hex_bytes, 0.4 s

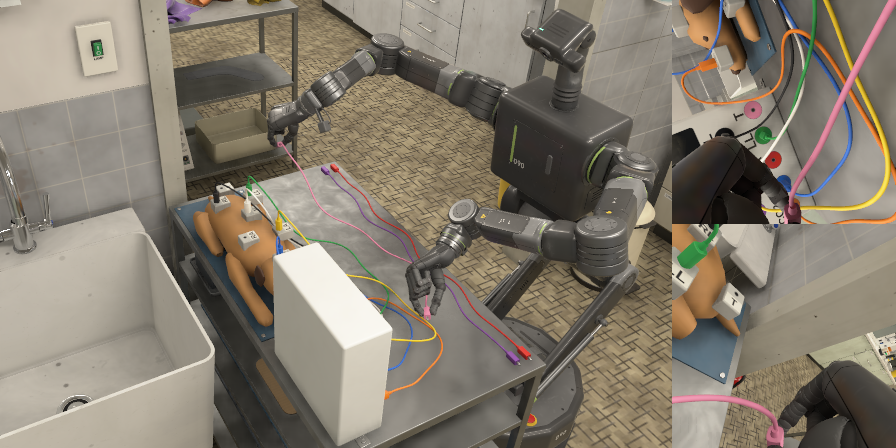R -115 996 1680, -14 93 34, -98 -8 -18, 0, tips 15 37 124, 16 59 125, 7 45 63, -10 43 56, -22 41 51. L 232 1050 1101, 4 47 -88, 98 -18 -6, 1, tips 15 -36 124, 16 -58 125, 7 -45 62, -10 -42 56, -22 -42 51. Base. Camera 1141, 2 60 80, 100 -4 0

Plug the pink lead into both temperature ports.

89FB0F664868B5C960FFF800800800800800800800800800800800800800800800743484647A42748A55FFF800800800800800800800800800800800800800800800800800800
